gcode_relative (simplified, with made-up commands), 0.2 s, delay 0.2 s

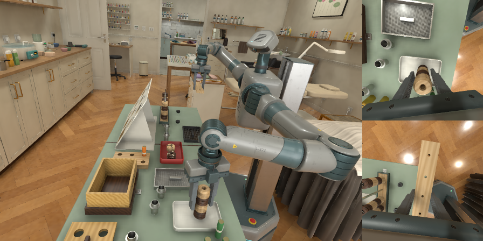R 396 -234 188, 0 0 -100, -97 -26 0, 50. L 263 689 59, 0 0 -100, -87 -50 0, 54. Base. Camera 276 1200 580, 14 -90 -42, -98 -19 9

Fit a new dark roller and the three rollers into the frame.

T1 G91 G1 X0.0 Y0.0 Z0.0 A0.0 B0.0 C0.0 S39.8
T2 G91 G1 X-0.6 Y-0.3 Z-6.8
